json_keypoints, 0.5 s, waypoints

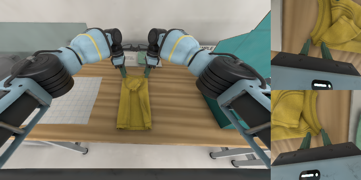R 670 -67 27, -10 18 -98, 99 0 -10, 35. L 673 68 26, -10 -20 -97, -99 0 10, 37. Base. Head 0 50. Camera 221 0 404, 64 0 -77, 0 -100 0
{"right": {"points": [682.3, -88.9, 144.1, 642.8, -66.9, 29.6, 697.6, -66.8, 23.9]}, "left": {"points": [685.3, 91.5, 142.8, 644.9, 67.6, 28.8, 701.2, 67.8, 22.8]}, "base": [0.0, 0.0, 0.000], "head": [0.000, 0.871]}

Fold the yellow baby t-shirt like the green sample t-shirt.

{"right": {"points": [682.1, -87.8, 132.0, 642.6, -66.7, 17.3, 697.5, -66.7, 11.7]}, "left": {"points": [683.9, 91.5, 131.9, 644.4, 67.4, 17.6, 700.8, 67.7, 12.1]}, "base": [0.1, 0.3, 0.000]}
